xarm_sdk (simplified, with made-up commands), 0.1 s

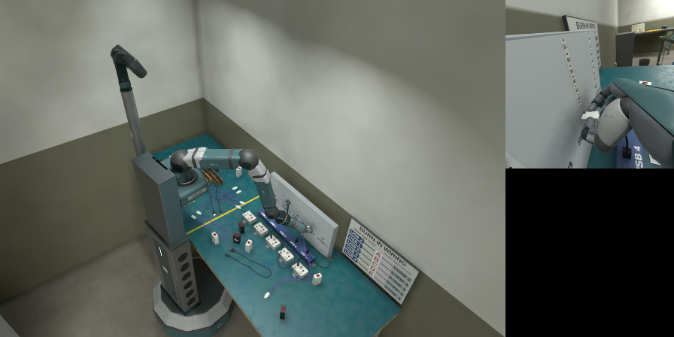R 472 -518 117, 75 -14 -64, -16 -99 2, 3, tips 14 36 105, 18 61 110, 6 46 62. Base. Camera -640 -1222 1617, 53 55 -65, 73 -69 1
arm.set_servo_cartesian([472.2, -518.3, 117.3, 177.8, -50.1, -7.7])
arm.set_gripper_position(26)
arm.move_thumb(13.5, 35.7, 104.5)
arm.move_index(17.9, 61.5, 110.2)
arm.move_middle(6.0, 45.8, 62.1)
base.move(0.0, 0.0, 0.0)

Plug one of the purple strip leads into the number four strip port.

arm.set_servo_cartesian([472.4, -519.8, 117.2, 177.8, -50.1, -7.7])
arm.set_gripper_position(0)
arm.move_thumb(21.3, 61.5, 87.4)
arm.move_index(24.9, 31.2, 85.4)
arm.move_middle(6.0, 45.7, 62.1)
base.move(0.2, 0.0, 0.1)
